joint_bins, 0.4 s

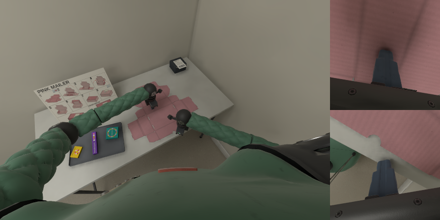R joints 3 41 -44 119 30 -90 -9, 453 -201 21, 0 0 -100, 87 -50 0, 0. L joints 44 18 -76 84 46 -82 -11, 696 -53 15, 1 0 -100, -96 -27 -1, 0. Torso joints 916. Base. Camera 127 -18 881, 51 -12 -85, -23 -97 0

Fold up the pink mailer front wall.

130 126 126 123 125 128 127 0 128 128 128 128 128 128 128 0 128 128 128 128
